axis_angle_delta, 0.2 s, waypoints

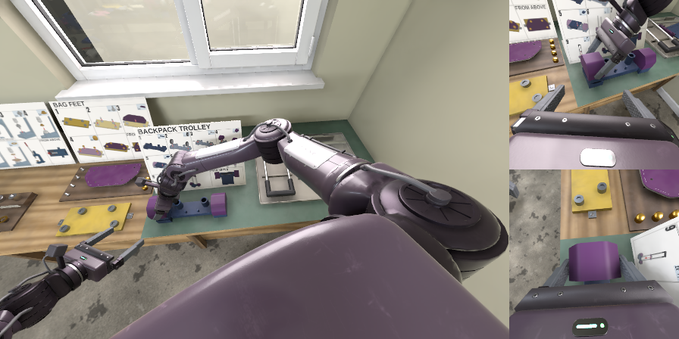R 548 153 76, 23 53 -82, 91 -41 0, 88. L 449 255 141, 55 -61 -56, -74 -67 0, 110. Base. Head -30 54. Camera 119 -34 711, 50 -30 -81, -50 -87 0

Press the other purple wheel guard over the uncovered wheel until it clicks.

right position: 0.0 -0.1 0.0; gripper: 7.8
left position: 0.0 0.0 0.0; rotation: 0.77 0.48 -0.41 0.1
base: 0.0 0.0 0.0
head: 0.1 0.0
